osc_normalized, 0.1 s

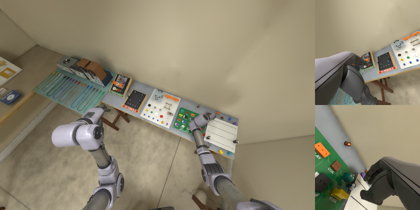R 453 -464 79, -25 -46 -85, 82 -57 7, 23, tips 15 28 124, 22 66 125, 5 66 125, -11 40 66, -27 38 59. L 428 264 373, 7 6 -100, -99 15 -6, 96, tips 15 12 123, 26 -105 124, 5 -106 125, -16 -106 122, -40 -102 103. Base. Head -6 64. Camera 221 -6 930, 43 -4 -90, -10 -100 0

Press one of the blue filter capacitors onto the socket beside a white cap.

[0.000, -0.010, -0.047, -0.012, 0.014, -0.008, 0.52, 0.000, 0.000, 0.000, 0.000, 0.000, 0.000, 0.000, 0.000, 0.000, 0.000, 0.000, 0.000, 0.000, 0.000, 0.000, 0.000, 0.000, 0.000, 0.000, 0.000, 0.000, -1.00, 0.000, 0.000, 0.000, 0.000, 0.000, 0.000, 0.000, 0.000, 0.000, 0.000, 0.000, 0.000, 0.000, 0.000, 0.000, 0.000, 0.000, 0.000, 0.000, 0.000]
